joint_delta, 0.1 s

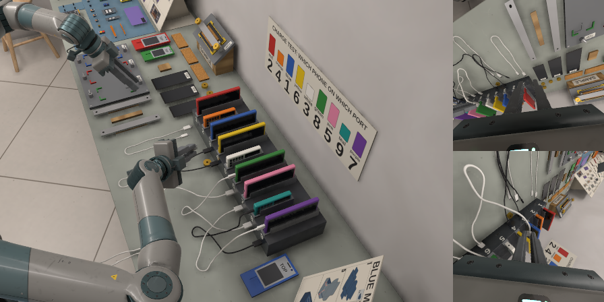R joints 76 35 -95 117 -161 45 -43, 669 14 163, 65 57 -50, 12 57 81, 11. L joints 68 68 -64 129 -115 76 -136, 587 328 210, 51 -14 -85, 26 97 0, 26. Torso joints 741. Base. Camera 435 -801 1122, 26 60 -75, 92 -40 0

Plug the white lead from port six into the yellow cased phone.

R358509634484446454434489 L500500500500499500500500
